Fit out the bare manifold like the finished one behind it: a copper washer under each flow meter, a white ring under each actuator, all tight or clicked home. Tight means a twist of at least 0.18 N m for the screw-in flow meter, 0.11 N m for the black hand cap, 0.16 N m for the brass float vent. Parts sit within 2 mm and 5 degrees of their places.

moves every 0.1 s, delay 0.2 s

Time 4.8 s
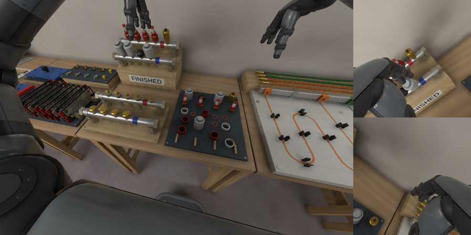C551 R579537356500600500522500597096t517487622i529606624m506607625r482607621e619531265 L471529369500600501478501402096t517513622i529394623m506393625r482393621e401532305 E513551

hold
B500500502
B500500509
B500500518
B500500529
L497500500 B500500537
R498500501 B500500544
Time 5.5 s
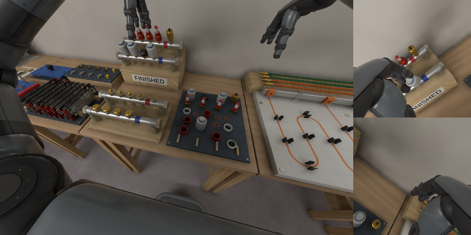C551 R579537356499600500522500597096t517487622i529606624m506607625r482607621e619531264 L471529369500600501478501402096t517513622i529394623m506393625r482393621e401532306 E513551

R498500500 B500500551
R499499500 B500500557
B500500563
B500500568
R498500500 L498500499 B500500573
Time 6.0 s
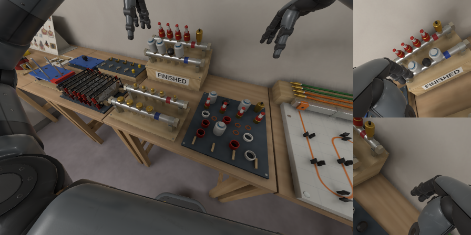C551 R578537357499600500522500597096t517487622i529606624m506607625r482607621e620531262 L470529369500600501478500402096t517513622i529394623m506393625r482393621e402532307 E513551

B500500577
B500500580
B500500581
B500500581
B500500582
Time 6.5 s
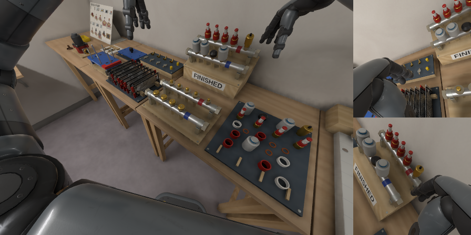C551 R578537357500600500522500597096t517487622i529606624m506607625r482607621e620531262 L470529369500600501478500402096t517513622i529394623m506393625r482393621e403532307 E513551

B500500579
B500500578
B500500573
B500500569
B500500564
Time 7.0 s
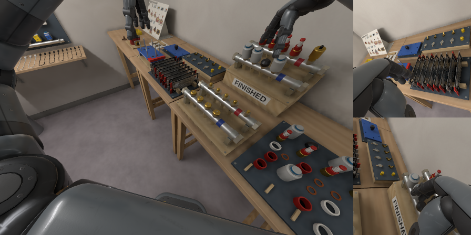C551 R578537357500600500522500597096t517487622i529606623m506607625r482607621e620531262 L470529369500600501478500402096t517513622i529394623m506393625r482393621e403532307 E513551

R501500499 B500500558
L501500500 B500500551
B500500544
R502500499 B500500536
B500500527
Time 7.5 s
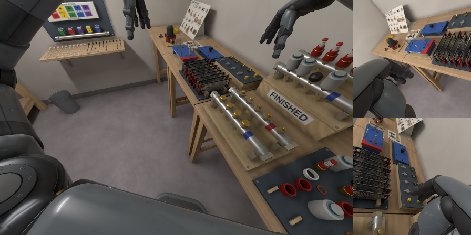C551 R578537357500600500522500597096t517487622i529606623m506607625r482607621e620531263 L470529369500600501478501402096t517513622i529394623m506393625r482393621e402532306 E513551

L502499500 B500500518
B500500510
R502500499 L502500500 B498500500
B490500487
B477501471
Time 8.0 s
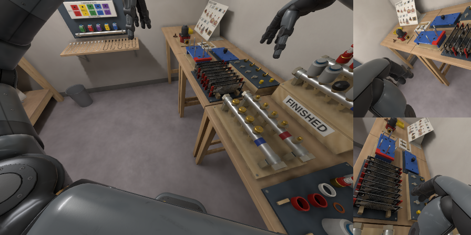C551 R579537356500600500522500597096t517487622i529606623m506607625r482607621e619531265 L471529369500600501478501402096t517513622i529394623m506393625r482393621e401532304 E513551

L501497495 B465501456
R502496493 L502496493 B456502445
B449503436
B445504430
R499500500 L500501500 B442504430
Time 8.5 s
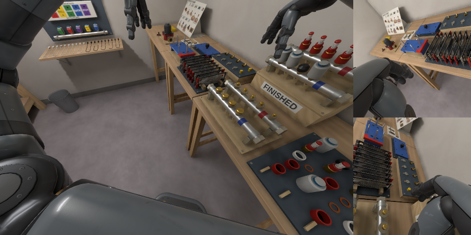C551 R579537356500600500522500597096t517487622i529606623m506607625r482607621e618531271 L471529369500600501478500402096t517513622i529394623m506393625r482393621e399532305 E513551

B444504434
B448503439
B456503447
L498501503 B465502458
B475501471
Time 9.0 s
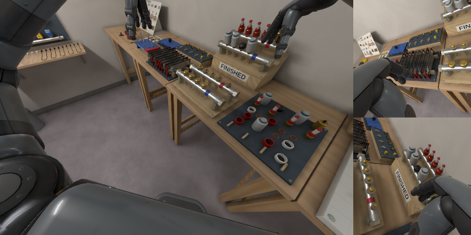C551 R579537356499600500522500598096t517487622i529606623m506607625r482607621e618531270 L471528369500600501478501402096t517513622i529394623m506393625r482393621e400532306 E513551

R498502504 B488501487
R497501504 L497501502 B498501494
B504501486
R500502503 L500502503 B507500470
R503501499 B510500453
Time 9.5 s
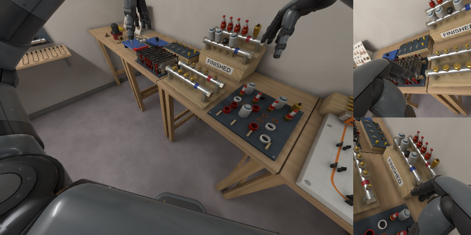C551 R579537357500600500522500598096t517487622i529606623m506607625r482607621e619531265 L471528369500600501478501402096t517513622i529394623m506393625r482393621e401532305 E513551

L505499499 B512500441
R504500499 L504499499 B514500433
R501500500 B515499428
L500500501 B516499425
B516499424
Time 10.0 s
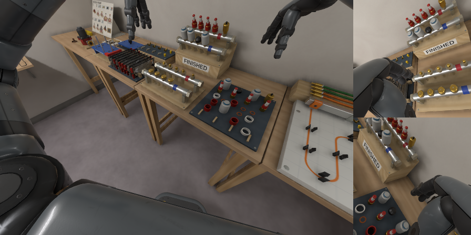C551 R579537356500600500522500597096t517487622i529606623m506607625r482607621e618531267 L471529369500600501478501402096t517513622i529394623m506393625r482393621e398532301 E513551

B516499427
L501500499 B515499432
B513499441
B510500451
B507500465
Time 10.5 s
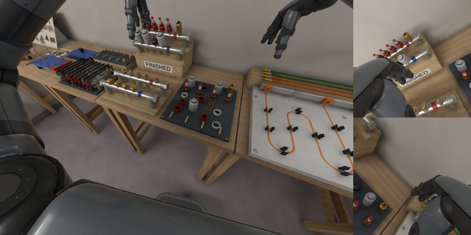C551 R579537356499600500522500597096t517487622i529606623m506607625r482607621e618531266 L471529369500600500478500402096t517513622i529394623m506393625r482393621e399532302 E513551

R498499499 L498499498 B505500480
L497499498
R497499501
L497500500
hold
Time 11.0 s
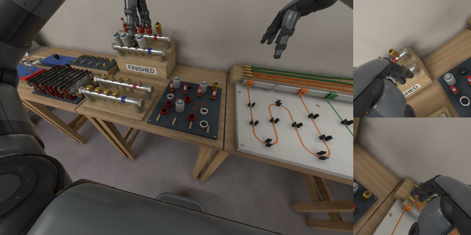C551 R579537356499600500522500598096t517487622i529606623m506607625r482607621e619531265 L471529369500600501478500402096t517513622i529394623m506393625r482393621e401532305 E513551

hold
hold
hold
hold
E502496
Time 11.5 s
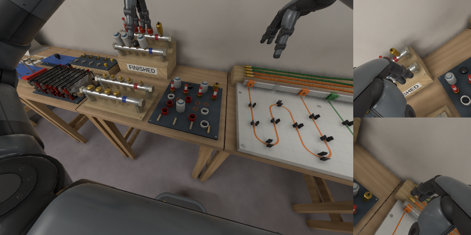C551 R579537356500600500522500597096t517487622i529606623m506607625r482607621e619531265 L471529369500600501478501402096t517513622i529394623m506393625r482393621e401532305 E513551

E513478
E528455
E537439
E534445
hold
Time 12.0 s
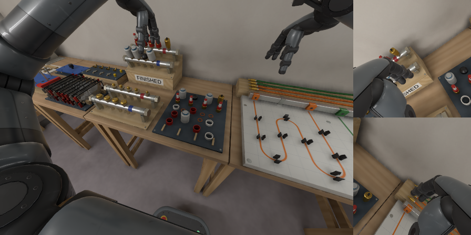C544 R587539349500600500529500596096t517487622i529606623m506607625r482607621e621533256 L480531369500600501472501404096t517513622i529394623m506393625r482393621e406534310 E516545

hold
hold
hold
hold
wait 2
R500498500 L500498500
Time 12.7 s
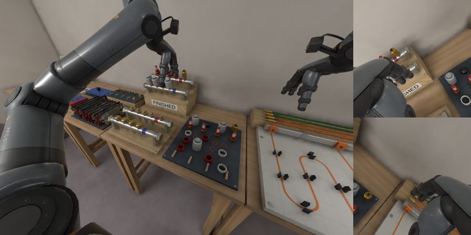C535 R598542339500600500538500593096t517487622i529606623m506607625r482607621e623537242 L493534369500600501463501407096t517513622i529394623m506393625r482393621e414537317 E522536

R500493500e500493500 L500493500e500493500
R500486500e500485500 L500486500e499485500
R500479499e500479500 L500479499e500479500
R499474499e499477501 L500474499e502478501
R500475499e499478501 L500475500e502479501
R500479500e500481501 L500480500e500480500
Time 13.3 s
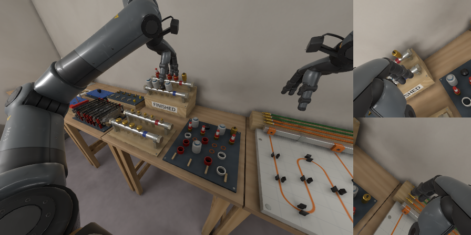C535 R598542339500600500538500593096t517487622i529606623m506607625r482607621e623536242 L493533369500600501463501407096t517513622i529394623m506393625r482393621e414537317 E522536

R500480501e500480500 L500480500e499480500
R500479500e500479500 L500478500e500479500
R500479499e500479499 L500479500e500479500
R500480499e500480500 L500481499e499480500
R500483500e501480499 L500483499e498481499
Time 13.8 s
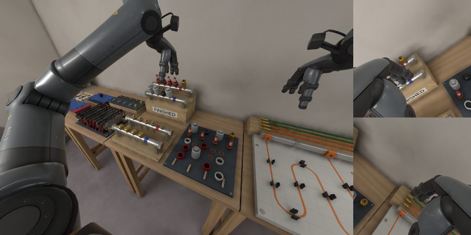C535 R598541339500600500538500593096t517487622i529606623m506607625r482607621e622536243 L493532369500600501463501407096t517513622i529394623m506393625r482393621e415536317 E522536

R500488500e501484498 L500488500e497484498
Re501492498
hold
hold
hold
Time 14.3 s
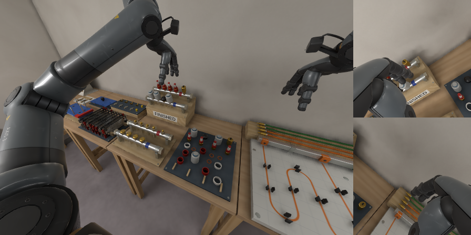C535 R598543339500600500538500593096t517487622i529606623m506607625r482607621e623537242 L493534369500600501463501407096t517513622i529394623m506393625r482393621e414537317 E522536

hold
R502499493
R505499486
R508500478
R510500471 L500499499
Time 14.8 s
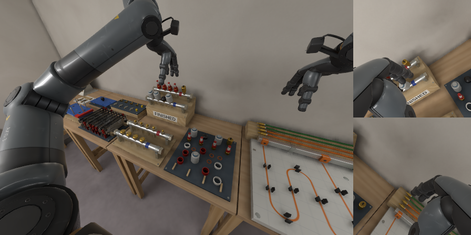C536 R598543338500600500538500593096t517487622i529606623m506607625r482607621e623537241 L493534369500600501463501407096t517513622i529394623m506393625r482393621e414537317 E522536

R513500463
R515500457
R516500453
R516500451499500500500
R517500450
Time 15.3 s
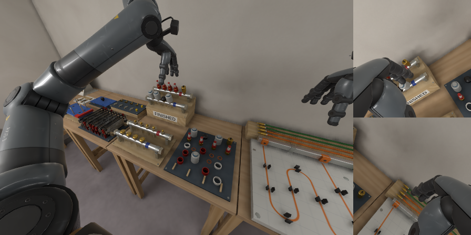C535 R605543321500600501538500593096t517487622i529606623m506607625r482607621e626535221 L493534369500600500463500407096t517513622i529394623m506393625r482393621e414537317 E522536

R517500451
R516499453e460475439
R515499455
R514499462
R512500469
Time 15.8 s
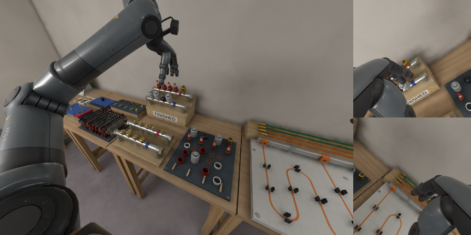C535 R614543294500600501538500593096t517487622i529606623m506607625r482607621e612522184 L493534369500600501463500407096t517513622i529394623m506393625r482393621e414537317 E522536

R510500477
R507500483
R503500492499500500500
R501500498
hold
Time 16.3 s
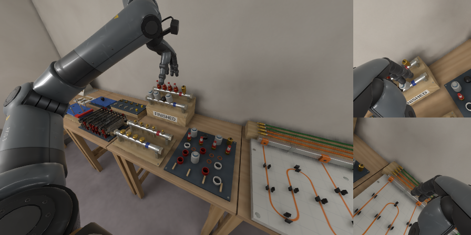C535 R619542278500600501538499593096t517487622i529606623m506607625r482607621e598520169 L493534369500600501463501407096t517513622i529394623m506393625r482393621e414537317 E522536

R500500500
hold
Lm500507500r500502500
Lm500533495r502520501
Lm500555474r504551488
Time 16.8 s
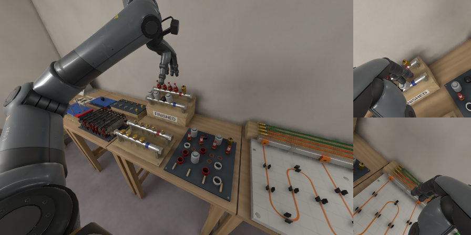C535 R620542277500600500538500593096t517487622i529606623m506607625r482607621e598520169 L493534369500600501463501407096t517513622i529394623m506393625r482393621e414537317 E522536

Li500501500m500551458r505562459
Lm500528461r503543450
Lm500509478
Lm500503492r500502485
Lm500501495r500501494
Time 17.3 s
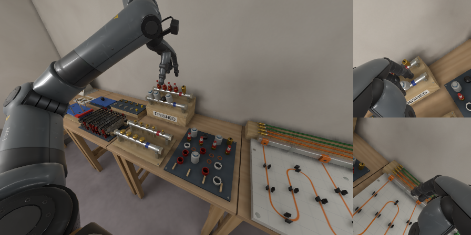C535 R620542277500600500538500593096t517487622i529606623m506607625r482607621e598520169 L493534369500600501463501407072t517513622i529395624m506454586r487459585e414537317 E522536

L500501500t500497501i499508502m500500496r500499495
L503505499500501500500t500492502i499513502
L507510497500503500500t500489501i499515498
L511516496500505500500t500490501i499511495
L514522495500506500500t500490498i499510489
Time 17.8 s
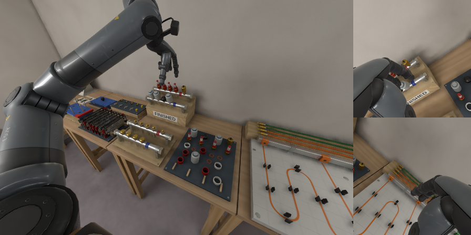C535 R620542277500600500538500593096t517487622i529606623m506607625r482607621e598520169 L494535369500600501462501407064t517510623i528402625m506456575r487460567e414537317 E522536

L518529493500507500500t500489492i499512487
L522535491500508500500t500488486i499511489
L524539490500509500500t500489486i499508494
L526541489500509499500t500490491i500502498
L526542489500508499500t500497500i500503499
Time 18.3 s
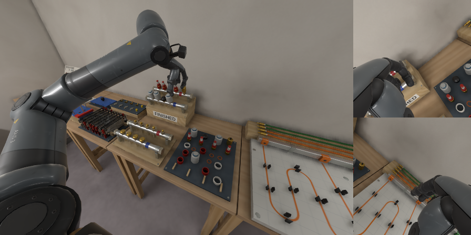C535 R620542277500600500538500593096t517487622i529606623m506607625r482607621e598520169 L503549365500600501451500413034t517490617i527424610m506456575r487460567e413543318 E522536

L526542490500508500500t501488499i499514495m500500498r500500498
L526543490500508500500t500497499i500501500m500499500r500501500
L526543489500509500500t501488495i500507498m500500499r500500499
L525543489500509500500t500502499i501493503m500500501r500500501
L525543490500508500500e511519505
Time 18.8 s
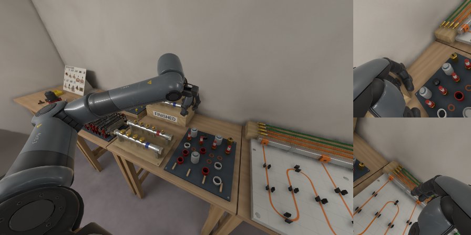C535 R620542277500600500538500593096t517487622i529606623m506607625r482607621e598520169 L517572360500600501438500422015t518477609i526435606m506456574r487460566e417553321 E522536

L525543490500508499500t499506501e511519504
L525543490500508499500
L524543490500508500500
L523543490500509500500
L521542491500508500500
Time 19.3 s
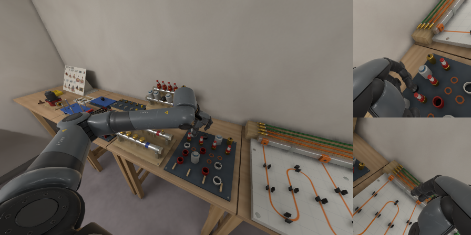C535 R620542277500600500538500593096t517487622i529606623m506607625r482607621e598520169 L531596354500600500426500433020t517479607i526428609m506456575r487460566e424564324 E522536

R500500500 L519539492500508499500
L515533494500508499500
L511527495500507500500
L507521497500505500500
L503515498500503499500
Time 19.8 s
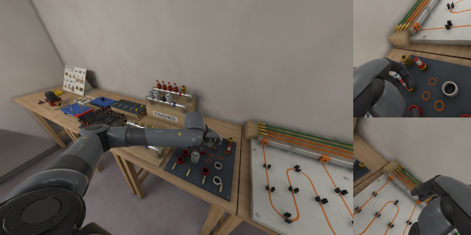C535 R620542277500600500538500593096t517487622i529606623m506607625r482607621e598520169 L542617350500600500416500446021t517479607i526428609m506456575r487460566e432576324 E522536

L501507499500502499500
hold
hold
hold
L501504501
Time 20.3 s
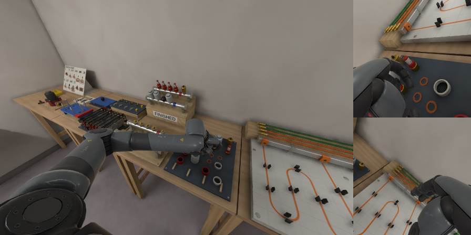C535 R620542277500600500538500593096t517487622i529606623m506607625r482607621e598520169 L545624349500600500413500451021t517479607i526428609m506456575r487460566e433579324 E522536

L502508501
L502512501
L502516502e504504499
L502520502
L501522501
L500521500
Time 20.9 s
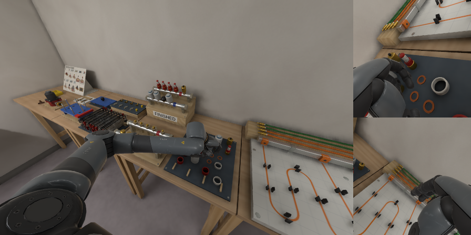C535 R620542277500600500538500593096t517487622i529606623m506607625r482607621e598520169 L545630349500600500413500451021t517480607i526428609m506456575r487460566e434581323 E522536

L499518500
L500514500
L500510500
L500505499
hold
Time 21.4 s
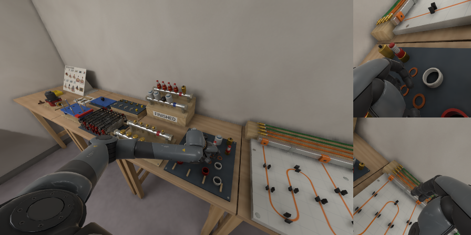C535 R620543277500600500538500593096t517487622i529606623m506607625r482607621e598520169 L546640350500600500413500451021t517480607i526428609m506456575r487460566e435586321 E522536

hold
hold
L500501500
L500502501
L500503500
L500504500
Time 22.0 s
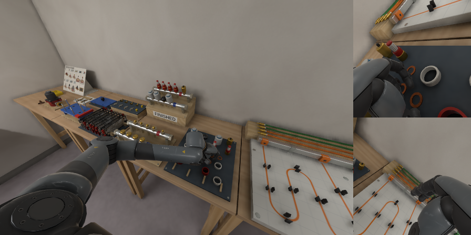C535 R620543277500600500538500593096t517487622i529606623m506607625r482607621e598520169 L546642349500600500413500451021t517480607i526428609m506456575r487460566e435587321 E522536

L500504500
L500504500
L500504500
L499500500
hold
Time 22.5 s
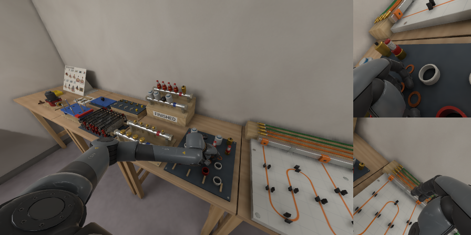C535 R620543277500600500538500593096t517487622i529606623m506607625r482607621e598520169 L546644350501600500413501451021t517480607i526429608m506456575r487460566e436588321 E522536

L500500500
hold
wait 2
L500501500500500501500t500496500i500503500
Lt500495500i499505500
hold
